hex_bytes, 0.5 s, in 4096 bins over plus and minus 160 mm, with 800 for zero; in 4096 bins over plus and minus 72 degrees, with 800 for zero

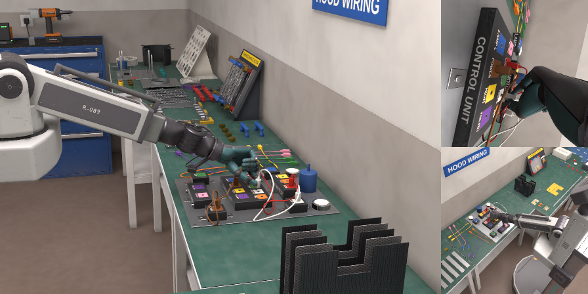R 103 616 1484, 65 59 -49, 60 0 80, 0, tips 16 39 121, 16 61 122, 7 33 70, -8 28 64, -17 31 57. Base. Camera 678, 0 33 95, 100 0 0

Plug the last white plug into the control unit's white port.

824813837800800800FFF800800800800800800800800800800800800800800800800800800
